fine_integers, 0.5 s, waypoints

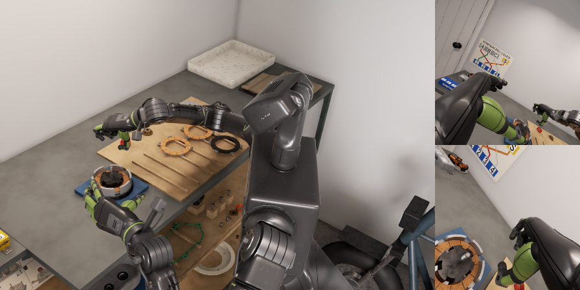R 543 -279 149, 26 -13 -96, 96 -8 27, 31, tips 16 13 111, 16 76 108, 6 43 74, -10 40 66, -21 39 59. L 407 108 304, 16 -96 -24, -97 -10 -24, 96, tips 15 12 123, 21 -106 124, 4 -106 125, -13 -107 122, -28 -104 102. Base. Camera 135 987 1107, 4 -81 -58, -99 -11 9
54305,-27899,14852,21231,19178,1510,3127,1607,1343,11129,1621,7592,10800,602,4350,7449,-1006,4023,6565,-2136,3898,5948,40733,10800,30389,13883,-15053,13446,9600,1502,1196,12309,2112,-10564,12424,397,-10617,12530,-1257,-10692,12154,-2815,-10436,10223,0,0,0

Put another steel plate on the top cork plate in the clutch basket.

45832,-45622,17923,19117,14925,3380,1779,1656,2424,10569,1738,6612,10690,583,4394,7397,-1009,4028,6581,-2109,3899,5949,40687,10697,30422,13881,-15050,13455,9600,1501,1195,12310,2112,-10562,12425,397,-10616,12531,-1257,-10692,12153,-2815,-10435,10223,6,18,-1
